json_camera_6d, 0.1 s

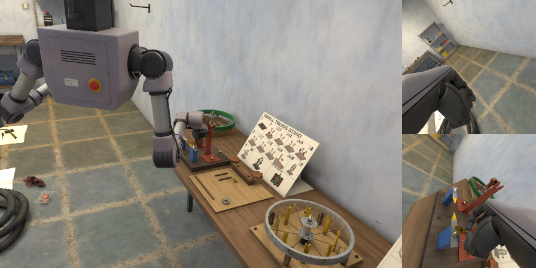R -17 52 1626, 6 88 47, 6 -48 88, 0, tips 15 39 108, 21 52 109, 5 45 62, -12 43 56, -28 40 51. L -722 -194 1696, -6 90 43, 17 43 -89, 0, tips 21 -44 81, 20 -47 125, 5 -44 74, -11 -40 66, -27 -38 60. Base. Camera 871, 6 -90 -42
{"right": {"position": [-0.017, 0.052, 1.626], "rotation": [-0.996, 0.026, 0.087, 0.064, -0.477, 0.876], "gripper": 0.000, "thumb": [0.015, 0.039, 0.108], "index": [0.021, 0.052, 0.109], "middle": [0.005, 0.045, 0.062], "ring": [-0.012, 0.043, 0.056], "little": [-0.028, 0.040, 0.051]}, "left": {"position": [-0.722, -0.194, 1.696], "rotation": [0.984, -0.021, 0.177, 0.169, 0.432, -0.886], "gripper": 0.000, "thumb": [0.021, -0.044, 0.081], "index": [0.020, -0.047, 0.125], "middle": [0.005, -0.044, 0.074], "ring": [-0.011, -0.040, 0.066], "little": [-0.027, -0.038, 0.060]}, "base": [0.000, 0.000, 0.000]}

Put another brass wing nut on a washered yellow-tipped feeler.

{"right": {"position": [-0.017, 0.055, 1.627], "rotation": [-0.996, 0.027, 0.087, 0.064, -0.477, 0.877], "gripper": 0.000, "thumb": [0.017, 0.047, 0.104], "index": [0.021, 0.044, 0.104], "middle": [0.005, 0.045, 0.062], "ring": [-0.012, 0.043, 0.056], "little": [-0.028, 0.040, 0.051]}, "left": {"position": [-0.722, -0.194, 1.696], "rotation": [0.984, -0.021, 0.177, 0.169, 0.432, -0.886], "gripper": 0.000, "thumb": [0.021, -0.044, 0.081], "index": [0.020, -0.048, 0.125], "middle": [0.005, -0.043, 0.075], "ring": [-0.011, -0.040, 0.066], "little": [-0.027, -0.037, 0.060]}, "base": [0.000, 0.000, 0.000]}
